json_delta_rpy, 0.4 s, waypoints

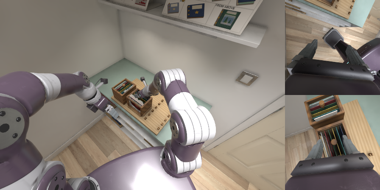R 561 -189 1032, 60 22 -77, 35 -94 0, 64. L 356 36 1211, -4 -27 -96, -80 -58 19, 94. Base. Camera 16 -26 1710, 60 -21 -77, -33 -95 0

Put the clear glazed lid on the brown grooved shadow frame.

{"right": {"position": {"x": -55.8, "y": 1.7, "z": 52.0}, "rotation": {"roll": -0.4, "pitch": 0.1, "yaw": -0.1}, "grip": 1.00}, "left": {"position": {"x": -1.1, "y": 0.2, "z": 0.4}, "rotation": {"roll": 0.0, "pitch": -0.1, "yaw": 0.0}}, "base": {"forward": 0.0, "left": 0.1, "turn_left": 0.0}}
